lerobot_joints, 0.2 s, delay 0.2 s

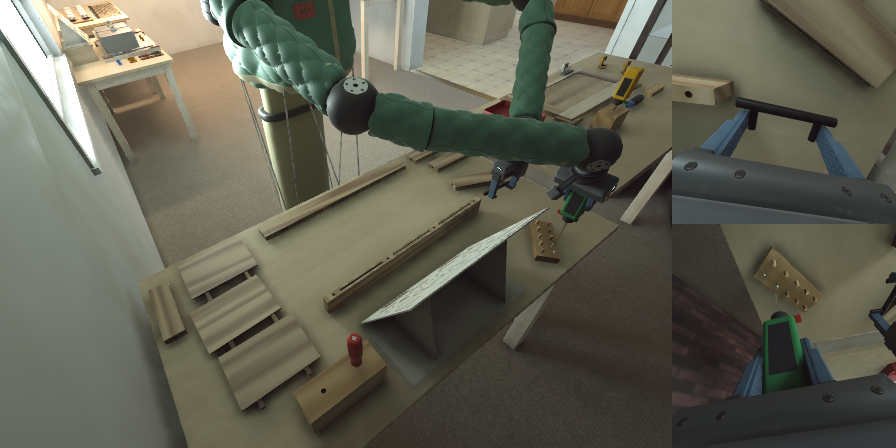R joints 73 -1 -84 47 93 -64 -50, 952 234 196, -1 44 -90, -100 -2 0, 42. L joints 80 48 -115 98 77 -59 50, 726 302 63, 0 0 -100, 8 100 0, 86. Torso joints 869. Base. Camera 1155 -610 782, -62 38 -69, 57 82 -7
{"right_j1.pos": 73.0, "right_j2.pos": -0.6, "right_j3.pos": -84.5, "right_j4.pos": 46.6, "right_j5.pos": 93.4, "right_j6.pos": -64.1, "right_j7.pos": -49.7, "right_grip.pos": 38, "left_j1.pos": 80.3, "left_j2.pos": 48.4, "left_j3.pos": -115.4, "left_j4.pos": 98.1, "left_j5.pos": 77.3, "left_j6.pos": -59.0, "left_j7.pos": 50.2, "left_grip.pos": 78, "t1.pos": 868.7, "forward.pos": 0.0, "left.pos": 0.0, "turn_left.pos": 0.0}

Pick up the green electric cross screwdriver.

{"right_j1.pos": 72.5, "right_j2.pos": -0.9, "right_j3.pos": -84.4, "right_j4.pos": 46.0, "right_j5.pos": 93.3, "right_j6.pos": -63.8, "right_j7.pos": -50.2, "right_grip.pos": 29, "left_j1.pos": 80.3, "left_j2.pos": 48.4, "left_j3.pos": -115.4, "left_j4.pos": 98.0, "left_j5.pos": 77.4, "left_j6.pos": -59.0, "left_j7.pos": 50.1, "left_grip.pos": 69, "t1.pos": 868.7, "forward.pos": 0.0, "left.pos": 0.0, "turn_left.pos": 0.0}
